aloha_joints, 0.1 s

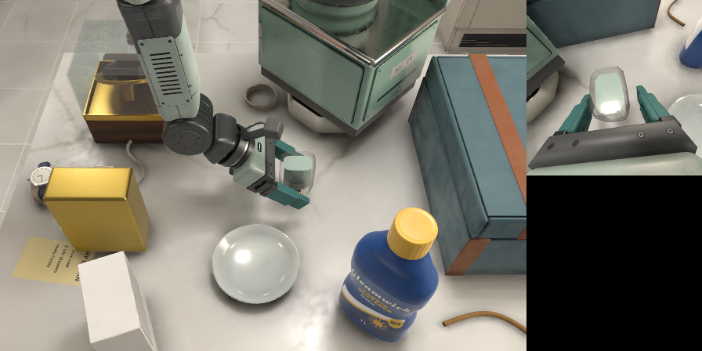R joints 2 61 7 122 44 44 3, 238 115 56, -54 54 -64, 71 71 0, 77. Camera 633 418 738, -42 -41 -81, -71 71 1
[0.041, 1.070, 0.119, 2.125, 0.768, 0.761, 0.051, 0.82]

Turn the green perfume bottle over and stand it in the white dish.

[0.041, 1.070, 0.119, 2.125, 0.768, 0.761, 0.051, 0.39]
